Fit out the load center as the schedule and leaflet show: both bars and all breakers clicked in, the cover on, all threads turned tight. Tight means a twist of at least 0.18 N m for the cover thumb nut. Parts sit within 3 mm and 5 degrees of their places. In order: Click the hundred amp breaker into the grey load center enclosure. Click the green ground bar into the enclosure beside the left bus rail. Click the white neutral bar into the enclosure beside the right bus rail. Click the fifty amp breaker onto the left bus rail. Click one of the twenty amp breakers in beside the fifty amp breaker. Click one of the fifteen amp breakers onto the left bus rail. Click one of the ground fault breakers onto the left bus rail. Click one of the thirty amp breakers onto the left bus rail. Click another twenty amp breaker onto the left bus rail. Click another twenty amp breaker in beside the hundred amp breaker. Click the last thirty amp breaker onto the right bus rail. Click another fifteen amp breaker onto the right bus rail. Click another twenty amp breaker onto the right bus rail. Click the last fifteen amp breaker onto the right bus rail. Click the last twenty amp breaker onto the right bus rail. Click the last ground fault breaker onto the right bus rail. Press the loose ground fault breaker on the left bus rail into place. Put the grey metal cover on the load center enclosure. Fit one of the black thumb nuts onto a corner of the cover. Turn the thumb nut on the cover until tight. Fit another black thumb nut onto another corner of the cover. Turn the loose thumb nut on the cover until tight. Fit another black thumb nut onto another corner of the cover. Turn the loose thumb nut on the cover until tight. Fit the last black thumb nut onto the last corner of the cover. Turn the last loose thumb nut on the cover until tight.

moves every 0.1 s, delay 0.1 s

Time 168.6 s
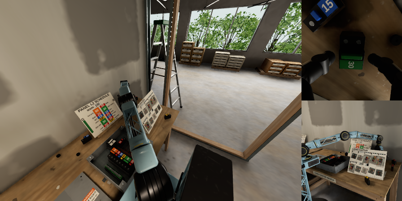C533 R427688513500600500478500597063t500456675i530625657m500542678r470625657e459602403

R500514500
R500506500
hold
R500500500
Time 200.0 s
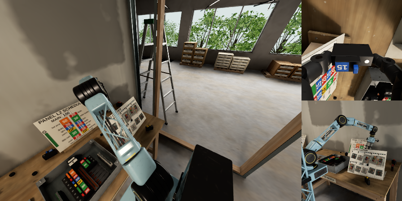C533 R374654444499598482593495464069t500453676i530600674m500546678r470605672e429558360

R524461448499480499500
R521464444499480499500i500498501r500497501
R519468441499480499500
R517472439500479498500
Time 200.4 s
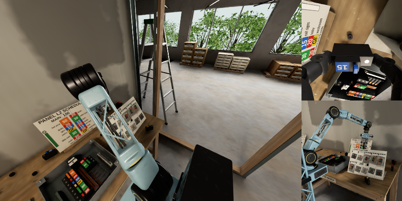C533 R384639423503598483599495490069t500453676i530596676m500546678r470599675e438537344

R515475437500479498500r500497501
R514479435499479499500
R514486434499478499500
R514493433499478499500
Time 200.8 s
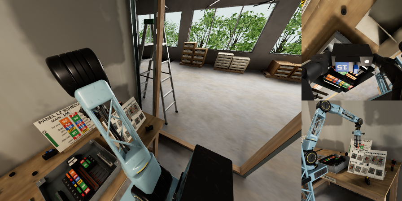C533 R390630397508599485598495520069t500453676i530595676m500546678r470596676e450521325

R514501432499479499500
R514509433499479499500
R513518435499480499500
R512525437500480499500
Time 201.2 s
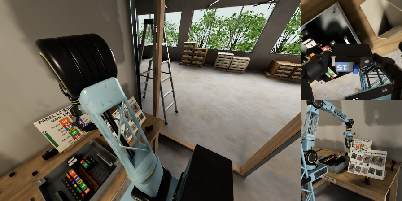C533 R396631370513598488587494548069t500453676i530595676m500546678r470596676e463512311

R512532440500481499500
R512537444499482499500
R510542449499483500500
R509547454499484500500
